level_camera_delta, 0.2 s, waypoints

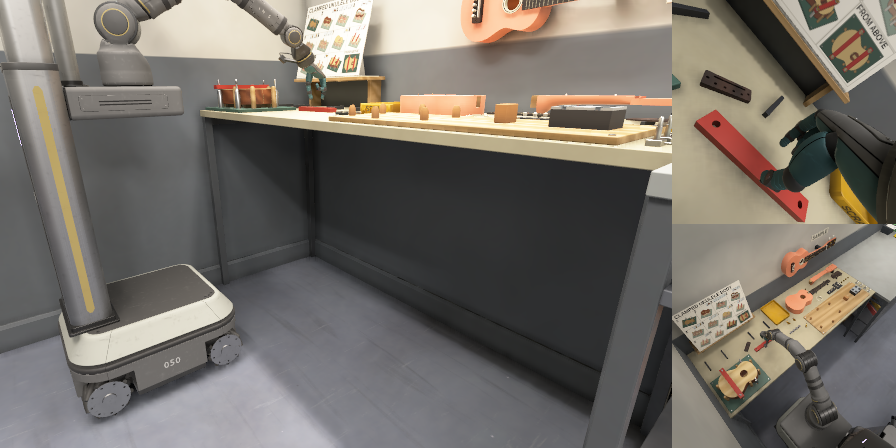R -69 24 1487, 0 100 0, 77 0 64, 24, tips 13 13 104, 13 64 105, 5 36 62. Base. Camera 877, 0 32 95, 100 1 0

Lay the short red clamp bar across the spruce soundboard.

R501501499500501500501t500499500i500500500m500500500 B500500500
